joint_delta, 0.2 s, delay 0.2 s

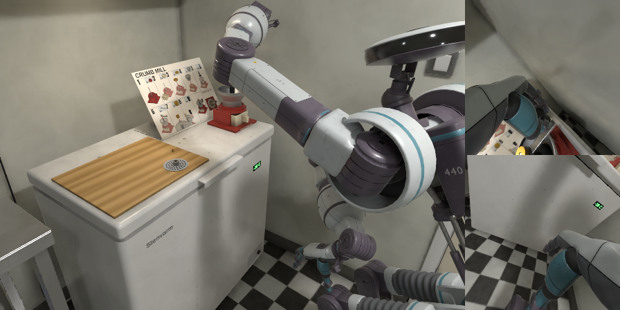R joints 93 -2 -131 130 -164 115 -44, 250 131 520, 0 0 -100, 100 8 0, 119, tips 21 -14 152, 30 130 154, 6 130 155. L joints 146 11 -90 63 76 -79 53, 955 -74 1109, 1 0 -100, -100 0 -1, 13, tips 21 -40 152, 34 -72 154, 9 -75 154. Torso joints 268. Base. Camera -237 824 1428, 72 -51 -47, -57 -82 1

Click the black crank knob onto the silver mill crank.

Rt500500500i500500500m500500500 L500501501500500500499487t501481494i498509497m499511496 B500500500
